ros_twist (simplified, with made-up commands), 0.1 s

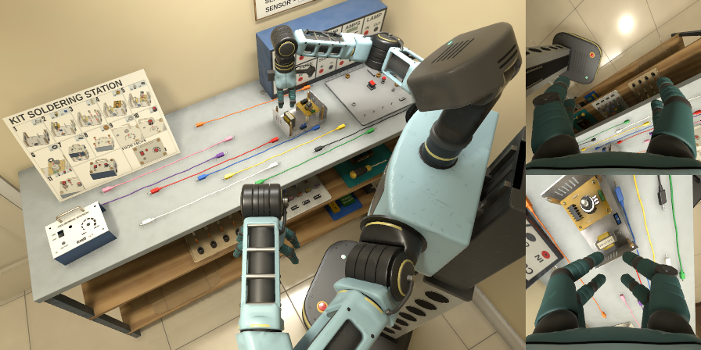R 497 -263 142, -3 0 -100, -52 86 1, 24, tips 19 -20 131, 19 20 131, -19 19 131, -19 -19 131. L 298 244 216, 0 1 -100, 94 35 1, 112, tips 19 66 131, 19 -66 131, -19 -66 131, -19 66 131. Base. Camera 137 479 963, 29 -46 -84, -88 -47 -5

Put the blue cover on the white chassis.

right_twist: {linear: {x: 0.117, y: 0.261, z: 0.003}, angular: {x: 0.04, y: -0.03, z: 0.87}}
right_gripper: {position: 0.019}
right_thumb: {thumb_x: 0.000, thumb_y: 0.000, thumb_z: 0.000}
right_index: {index_x: 0.000, index_y: 0.000, index_z: 0.000}
right_middle: {middle_x: 0.000, middle_y: 0.000, middle_z: 0.000}
right_ring: {ring_x: 0.000, ring_y: 0.000, ring_z: 0.000}
left_twist: {linear: {x: 0.000, y: 0.000, z: 0.000}, angular: {x: 0.00, y: 0.00, z: 0.00}}
left_gripper: {position: 0.112}
left_thumb: {thumb_x: 0.000, thumb_y: 0.000, thumb_z: 0.000}
left_index: {index_x: 0.000, index_y: 0.000, index_z: 0.000}
left_middle: {middle_x: 0.000, middle_y: 0.000, middle_z: 0.000}
left_ring: {ring_x: 0.000, ring_y: 0.000, ring_z: 0.000}
cmd_vel: {linear: {x: 0.000, y: 0.000}, angular: {z: 0.00}}
